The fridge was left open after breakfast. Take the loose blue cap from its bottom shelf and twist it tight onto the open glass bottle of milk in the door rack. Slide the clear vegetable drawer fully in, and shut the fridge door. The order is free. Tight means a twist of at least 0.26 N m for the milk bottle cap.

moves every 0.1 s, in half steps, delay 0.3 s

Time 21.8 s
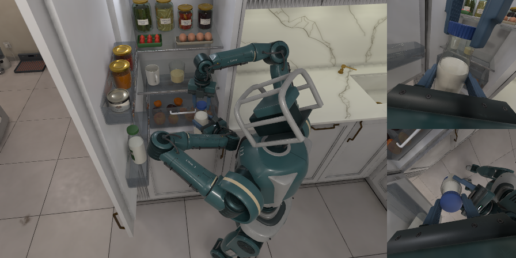C546 R510685457500600500597500476051e583629477 L509702460443518581582499558063e473670391

hold
hold
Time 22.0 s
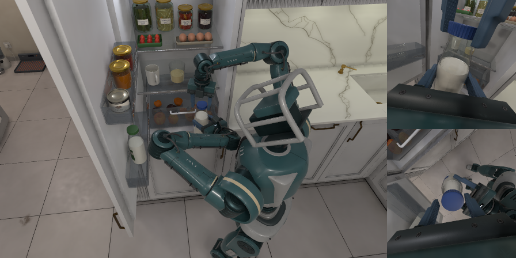C546 R510685457500600500597500475068e583629477 L509702460442518580581501559063e474670392

hold
hold
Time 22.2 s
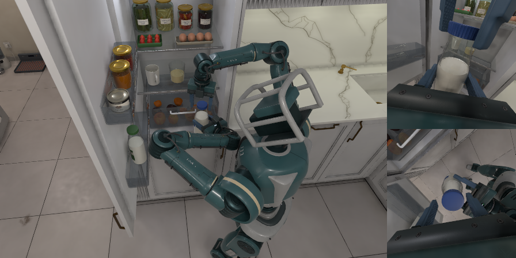C546 R510685457500600500597500475068e583629477 L509702460442518580581500559063e474670392

R502490501
R502474501
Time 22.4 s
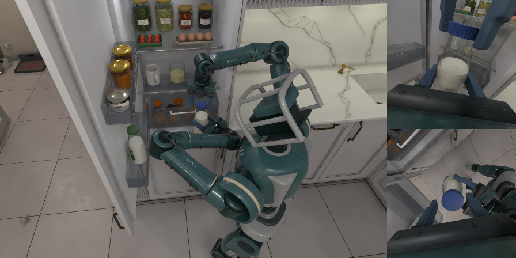C546 R510685457500600500597500475068e583629477 L509703460442518580581500559063e474670392

R502464507503500499494
R506466519505500498500
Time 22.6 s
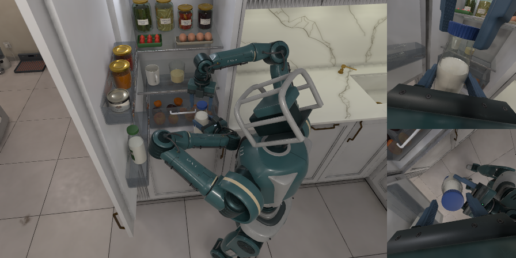C546 R510684457500600500597500475068e583629477 L509703460442518580581500558063e474670392

R511496538510502495500
R517540559514506492494e503516527
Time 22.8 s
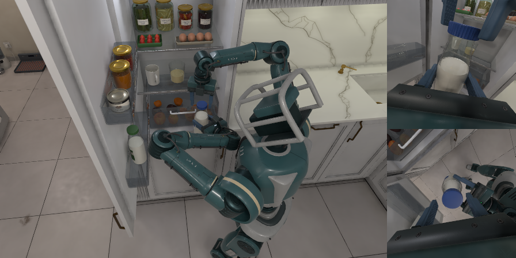C546 R510680458500600500597500475068e583628476 L509703460442518580581500559063e473670392

R520570573519506490500e499526542 L494496500502498501500
R522580580519506490494e500524536 L478492501502494501500
